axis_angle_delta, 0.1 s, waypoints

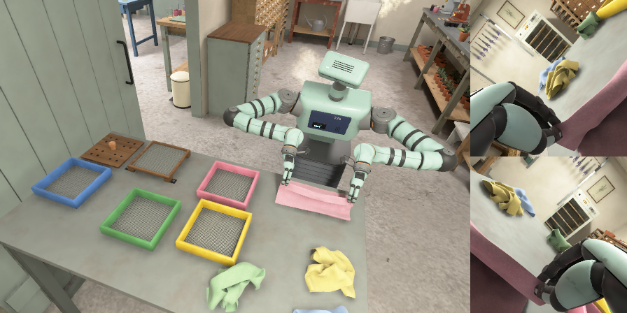R 557 -123 67, 37 1 -93, 93 6 37, 0, tips 14 36 102, 18 48 105, 3 48 104. L 557 135 67, 38 0 -93, -92 7 -37, 0, tips 13 -37 102, 18 -48 105, 4 -47 104. Base. Camera 1404 -91 858, -74 -22 -63, -32 94 4

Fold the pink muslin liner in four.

right position: -1.0 -0.1 -0.9; rotation: -0.23 0.92 0.32 1.5; gripper: 0.1; thumb: 0.0 0.7 -0.3; index: -0.1 -0.6 -0.3; middle: 0.0 -0.2 -0.1
left position: -1.0 -0.2 -0.8; rotation: 0.17 0.98 0.06 0.1; thumb: 0.1 -0.8 -0.3; index: 0.0 0.6 -0.2; middle: 0.0 0.2 -0.1
base: 0.0 0.1 0.0
